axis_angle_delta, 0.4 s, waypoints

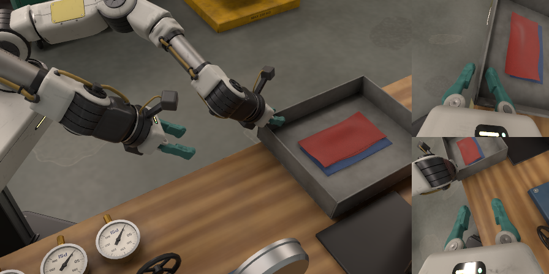R 534 -5 193, 62 43 -65, 57 -82 0, 40. L 677 252 50, 51 55 -66, 73 -68 0, 20. Camera 710 -485 757, -18 65 -73, 96 26 0

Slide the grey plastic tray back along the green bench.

right position: 0.0 0.0 0.0
left position: -0.7 -0.3 4.4; rotation: -0.01 0.05 -1.00 3.0; gripper: 2.9
